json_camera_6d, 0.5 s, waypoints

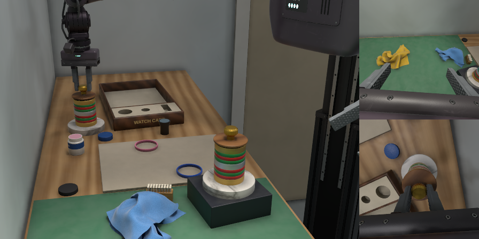R -308 -104 1446, 0 93 37, -100 -2 6, 29. L 247 25 646, -84 51 18, -1 -36 93, 110. Base. Camera 587, 0 -93 -37
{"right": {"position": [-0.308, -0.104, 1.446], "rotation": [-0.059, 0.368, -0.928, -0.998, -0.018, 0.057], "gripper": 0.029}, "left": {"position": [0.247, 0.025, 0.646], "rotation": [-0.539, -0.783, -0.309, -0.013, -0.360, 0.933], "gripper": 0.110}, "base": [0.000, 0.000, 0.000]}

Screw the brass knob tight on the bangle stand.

{"right": {"position": [-0.309, -0.104, 1.447], "rotation": [-0.297, 0.352, -0.888, -0.955, -0.105, 0.278], "gripper": 0.023}, "left": {"position": [0.247, 0.025, 0.646], "rotation": [-0.539, -0.783, -0.311, -0.013, -0.361, 0.932], "gripper": 0.110}, "base": [0.000, 0.000, 0.000]}
